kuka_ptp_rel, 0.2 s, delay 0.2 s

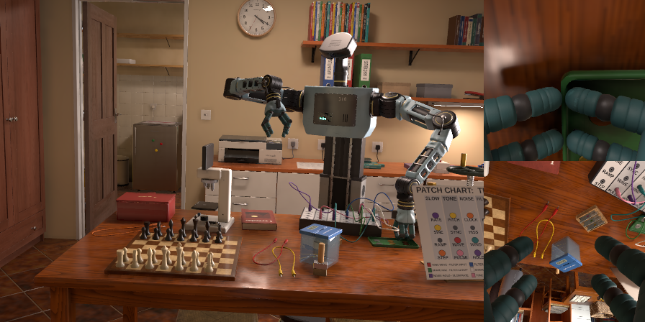R joints 108 63 -94 128 93 -70 -66, 441 -137 1147, 32 30 -90, -68 73 0, 48, tips 19 -32 131, 19 32 131, -19 32 131, -19 -32 131. L joints 67 65 -116 93 -107 44 61, 372 375 757, 0 0 -100, 91 41 0, 2, tips 19 8 109, 19 -9 109, -19 -8 109, -19 10 109. Torso joints 782. Base. Camera 2223 615 1319, -88 -45 -15, -46 89 3

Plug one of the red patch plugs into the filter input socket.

R: GRIP(48.1)
L: GRIP(20.5)
